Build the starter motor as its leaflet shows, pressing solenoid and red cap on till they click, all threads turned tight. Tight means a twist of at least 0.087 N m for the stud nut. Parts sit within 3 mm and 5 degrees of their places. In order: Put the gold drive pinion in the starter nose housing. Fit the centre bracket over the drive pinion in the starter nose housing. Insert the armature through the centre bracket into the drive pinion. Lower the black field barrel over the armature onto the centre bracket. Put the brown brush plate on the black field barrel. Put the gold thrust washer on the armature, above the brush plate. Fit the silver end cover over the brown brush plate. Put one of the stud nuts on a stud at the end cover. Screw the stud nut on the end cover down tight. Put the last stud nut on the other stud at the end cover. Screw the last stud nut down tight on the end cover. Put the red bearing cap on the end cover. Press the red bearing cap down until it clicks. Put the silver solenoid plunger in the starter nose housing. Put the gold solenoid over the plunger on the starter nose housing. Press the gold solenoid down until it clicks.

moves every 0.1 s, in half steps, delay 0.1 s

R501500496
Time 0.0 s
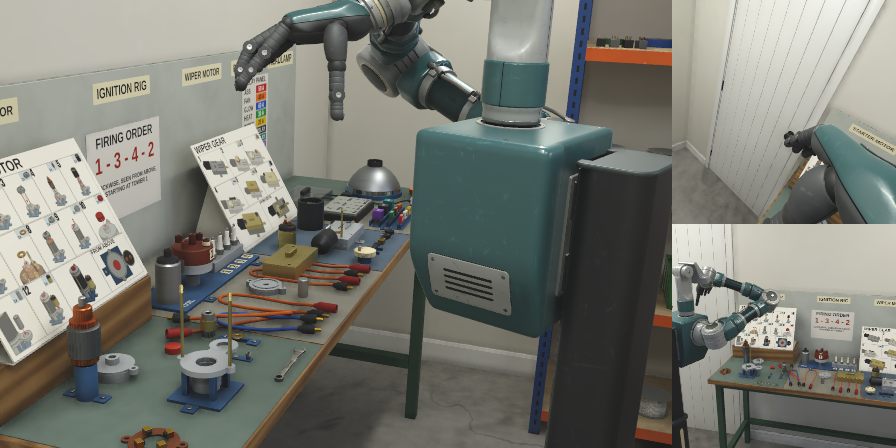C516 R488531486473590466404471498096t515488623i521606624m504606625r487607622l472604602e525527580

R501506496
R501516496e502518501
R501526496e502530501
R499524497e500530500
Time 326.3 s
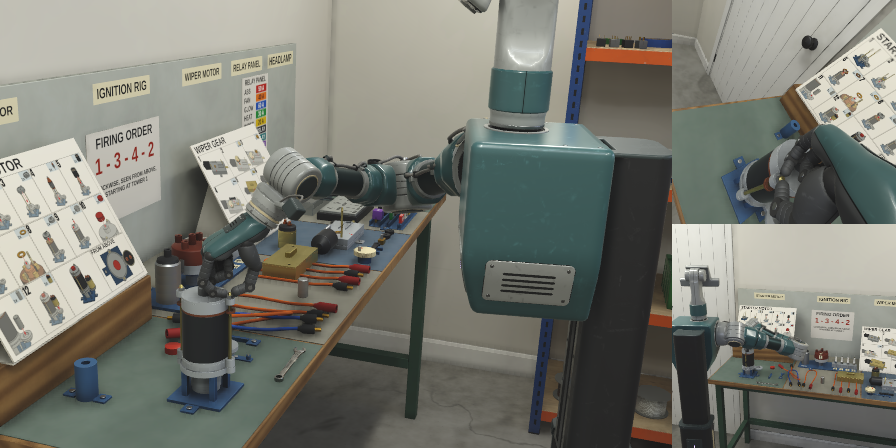C516 R461620545499600499404499473001t518534606i519555609m507545563r490543556l478541552e537589616

Rt500495500i499505500m500500501r500500501
Rt500497500i499506499m500499505r500500503l501498503
Rt500501500m500499506r500499504
Rt500502500m499500506l501499505
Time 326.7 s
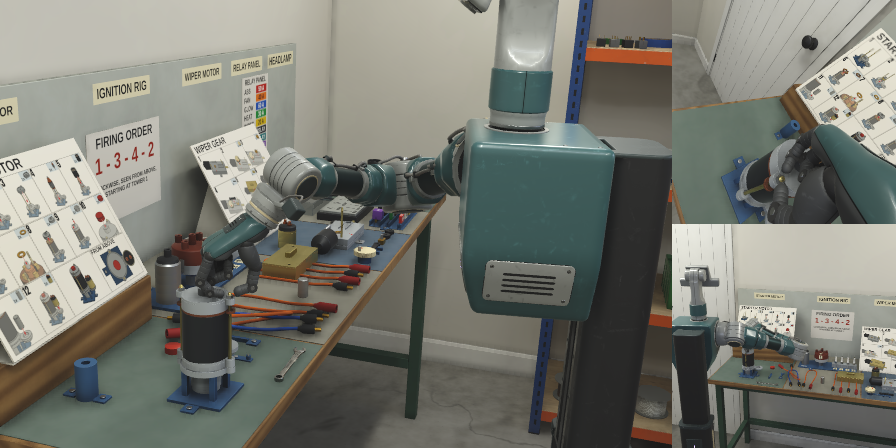C516 R461620545499600499404499473008t517530606i518561608m507544566r490542558l478540553e537589616

Rm499500506r500497504
Rm500499505r500498504l500500503
R501500496m500500502
R500500493501472498500m500500502r500500502l500500502
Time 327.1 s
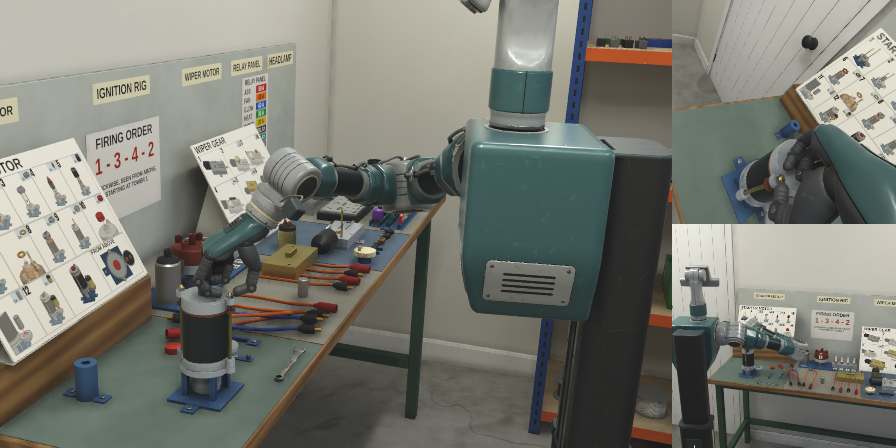C516 R461620545499600499404499473007t518532606i518563608m506544573r490540563l479539558e537589616

R500498493501432498500r500500502e508452520
R501496496498410499500e504440522
R499496497498406499500
R500498493498404499500
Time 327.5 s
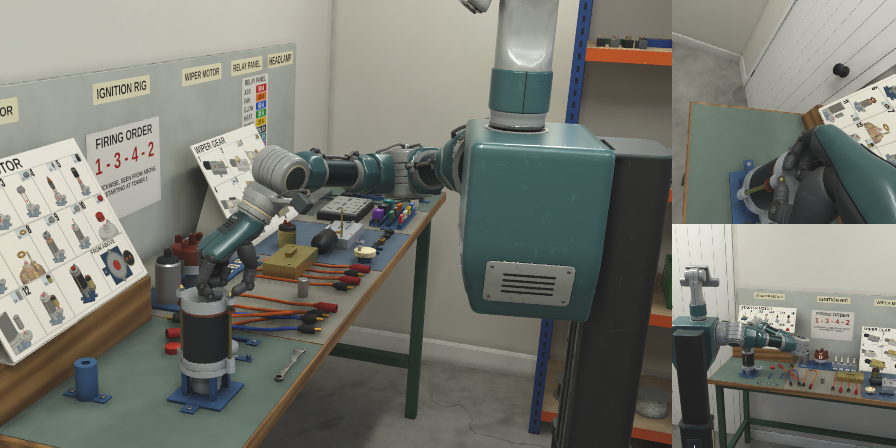C516 R461620544500600500427500432007t518532606i518563608m506544574r490540565l478539559e536581618

R501500491498400499500
R503500492497398501500
R505498493499396502500
R506498495500396500500e427510457
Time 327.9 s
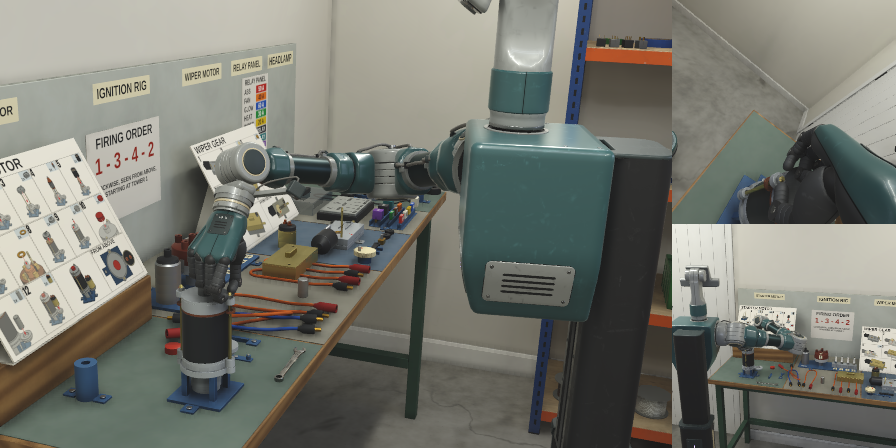C516 R461621544500600500490500400007t518532606i518563608m506544574r490540566l478539559e525584612

R506500495501396498500e422502451
R506502495501406498500e430496454
R505502496500442500500e457498471
R504500498500478500500
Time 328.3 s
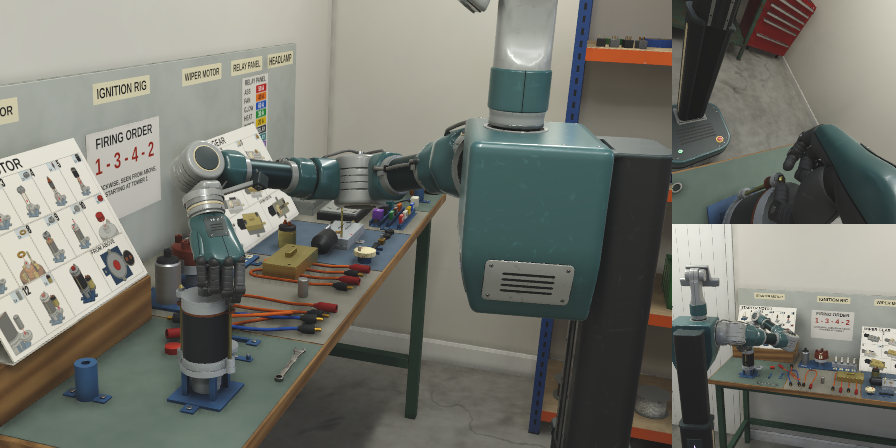C516 R461621543500600501556500417007t518532606i518563608m506544574r490540566l478539559e511584604

hold
hold
Rt500503500i500497500
Rt500505500i500495500
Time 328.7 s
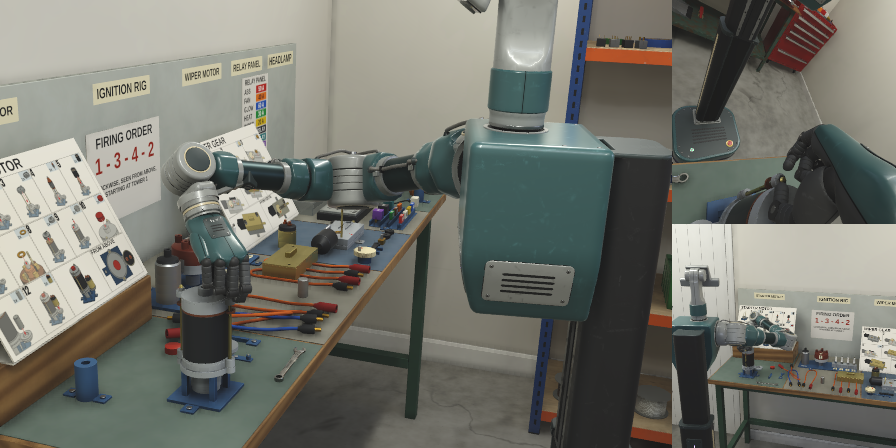C516 R462621543500600501559500419007t518532606i518563608m506544574r490540566l478539559e511584603

Rt500503500
Rt500499500i501495500
Ri501495500
Ri500495500
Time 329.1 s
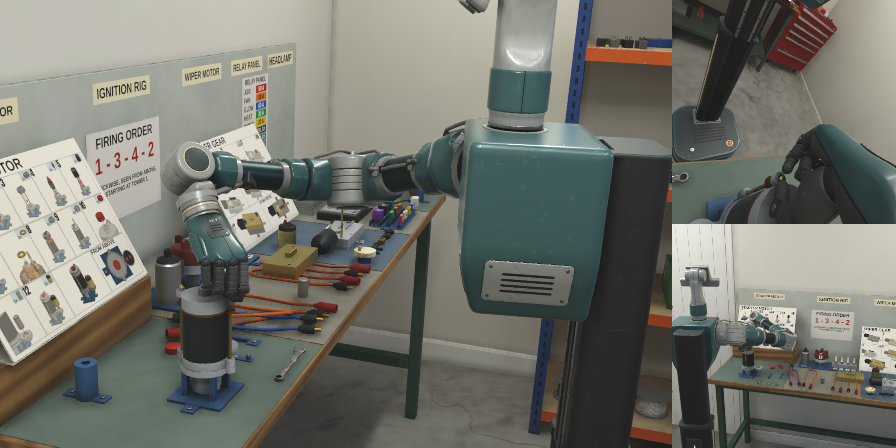C516 R461621543500600501559500419002t517533607i519557608m506544574r490540566l478539559e511584603

Ri500495500
Rt500504498i500497498m500500499
Rt501505498m500500498r500501498l501500499
R500500500502502501500t501506498i501497498m500500497l501500498
